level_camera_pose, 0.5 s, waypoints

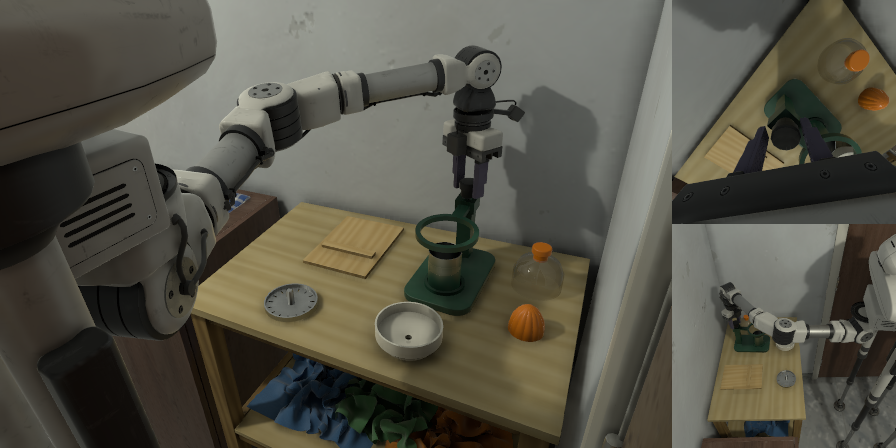R 228 423 849, 1 100 0, 45 -1 -89, 45. Base. Camera 593, -3 50 87, 100 7 0
R557606462501600500545499411045 B500500500

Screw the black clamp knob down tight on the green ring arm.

R557605462501600500582499443045
